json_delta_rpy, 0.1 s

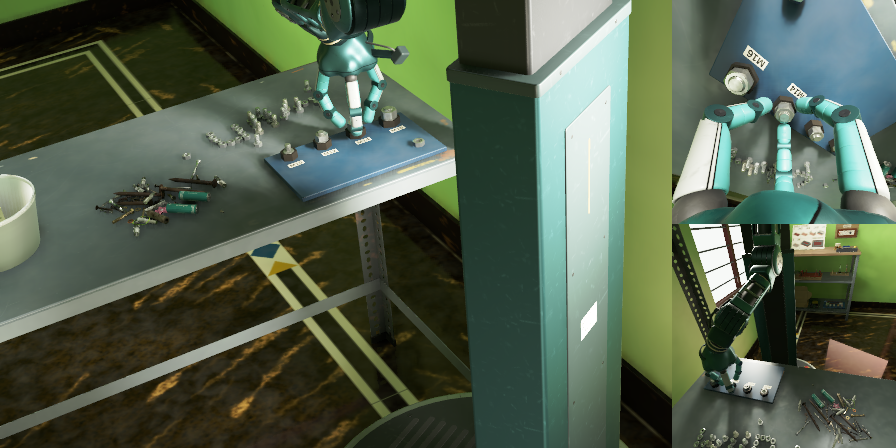R 335 -233 737, 0 1 -100, 32 95 1, 33, tips 0 -25 152, 21 12 152, -21 12 152. Base. Camera -648 1034 1566, 54 -65 -54, -81 -57 -12

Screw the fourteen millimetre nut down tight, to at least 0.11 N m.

{"arm": {"position": {"x": -0.4, "y": 0.4, "z": 0.0}, "rotation": {"roll": 0.2, "pitch": 0.4, "yaw": 11.9}, "grip": 0.21, "thumb": {"thumb_x": 0.0, "thumb_y": 2.1, "thumb_z": 0.0}}}
